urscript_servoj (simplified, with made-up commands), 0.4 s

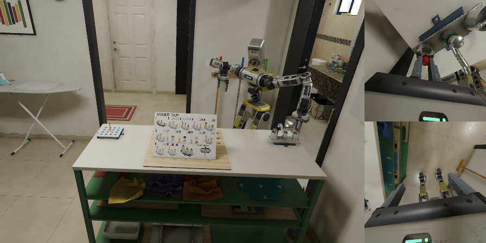R joints 108 13 -86 90 107 -97 79, 404 7 263, 0 0 -100, 0 -100 0, 110. L joints 45 122 -77 87 116 -67 -21, 152 664 124, 0 0 -100, 30 -95 0, 16. Torso joints 443. Base. Camera 1620 1707 927, -39 -81 -44, -91 42 3
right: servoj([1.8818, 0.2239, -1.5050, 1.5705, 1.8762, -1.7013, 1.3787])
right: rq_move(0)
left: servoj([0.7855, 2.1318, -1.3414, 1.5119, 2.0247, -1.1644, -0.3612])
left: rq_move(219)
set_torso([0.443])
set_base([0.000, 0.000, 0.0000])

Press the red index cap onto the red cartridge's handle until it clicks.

right: servoj([1.8819, 0.2178, -1.5060, 1.5639, 1.8759, -1.7023, 1.3780])
left: servoj([0.7886, 2.1156, -1.3629, 1.5032, 2.0229, -1.1447, -0.3642])
left: rq_move(255)
set_base([0.000, 0.000, -0.0001])
